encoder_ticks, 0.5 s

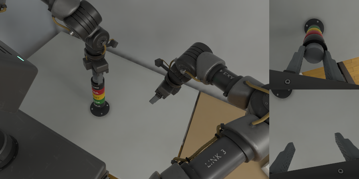R joints 115 31 -115 105 -57 20 -98, 533 -167 222, 3 26 -97, 100 -9 0, 84. L joints 128 9 -117 115 -56 26 -16, 443 77 262, 0 0 -100, -50 -87 0, 38. Torso joints 735. Base. Camera 63 -226 863, 55 19 -81, 47 -87 11
3355,2398,734,3242,1400,2275,934,84,3506,2152,716,3354,1408,2345,1871,38,735,0,0,2048

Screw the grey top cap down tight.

3355,2398,734,3242,1400,2274,934,84,3529,2141,681,3357,1452,2351,1361,0,736,0,0,2048
